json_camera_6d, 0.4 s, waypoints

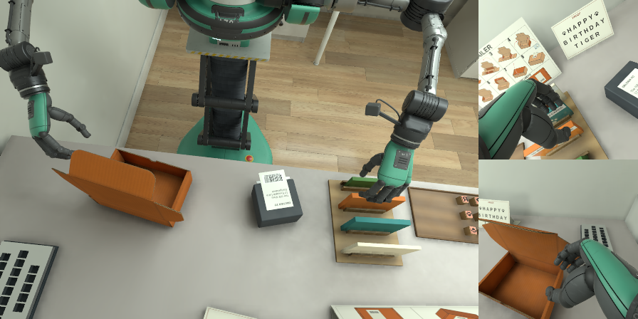R -394 -41 710, 56 50 66, -24 86 -46, 40, tips 15 20 124, 21 75 125, 4 74 125, -13 74 122, -27 77 109. L 312 60 718, -21 42 89, 14 -88 45, 39, tips 15 -20 124, 21 -74 125, 4 -74 125, -13 -75 121, -28 -77 110. Base. Camera 1689, 6 -45 -89
{"right": {"position": [-0.394, -0.041, 0.710], "rotation": [0.795, -0.098, -0.598, -0.237, 0.858, -0.455], "gripper": 0.040, "thumb": [0.015, 0.020, 0.124], "index": [0.021, 0.075, 0.125], "middle": [0.004, 0.074, 0.125], "ring": [-0.013, 0.074, 0.122], "little": [-0.027, 0.077, 0.109]}, "left": {"position": [0.312, 0.060, 0.718], "rotation": [-0.969, -0.213, -0.126, 0.136, -0.884, 0.447], "gripper": 0.039, "thumb": [0.015, -0.020, 0.124], "index": [0.021, -0.074, 0.125], "middle": [0.004, -0.074, 0.125], "ring": [-0.013, -0.075, 0.121], "little": [-0.028, -0.077, 0.110]}, "base": [0.000, 0.000, 0.000]}

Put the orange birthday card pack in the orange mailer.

{"right": {"position": [-0.395, -0.040, 0.710], "rotation": [0.797, -0.097, -0.596, -0.236, 0.859, -0.455], "gripper": 0.040, "thumb": [0.015, 0.019, 0.124], "index": [0.021, 0.074, 0.125], "middle": [0.004, 0.074, 0.125], "ring": [-0.013, 0.075, 0.121], "little": [-0.027, 0.077, 0.109]}, "left": {"position": [0.376, 0.072, 0.754], "rotation": [-0.991, -0.130, -0.006, 0.114, -0.887, 0.448], "gripper": 0.039, "thumb": [0.015, -0.020, 0.124], "index": [0.021, -0.074, 0.125], "middle": [0.004, -0.074, 0.125], "ring": [-0.013, -0.075, 0.121], "little": [-0.028, -0.077, 0.110]}, "base": [0.000, 0.000, 0.000]}
